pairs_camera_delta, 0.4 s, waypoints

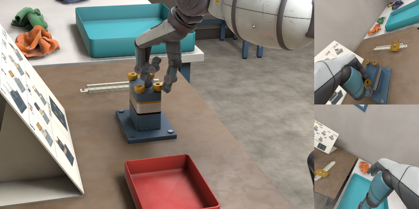R 56 -595 1699, -1 92 40, -99 4 -12, 119, tips 21 -14 152, 30 130 154, 6 130 155. L 0 -53 1236, -1 92 39, 86 21 -47, 15, tips 21 -33 153, 23 -83 155, 9 -54 88. Camera 585, 1 -92 -40

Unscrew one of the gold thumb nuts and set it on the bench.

R: position x=+0 y=+0 z=+0 | L: position x=-1 y=+0 z=+2 rotation rx=-0.2 ry=+31.0 rz=+13.5 thumb thumb_x=+0 thumb_y=+0 thumb_z=+0 index index_x=+0 index_y=+0 index_z=+0 middle middle_x=+0 middle_y=+0 middle_z=+5
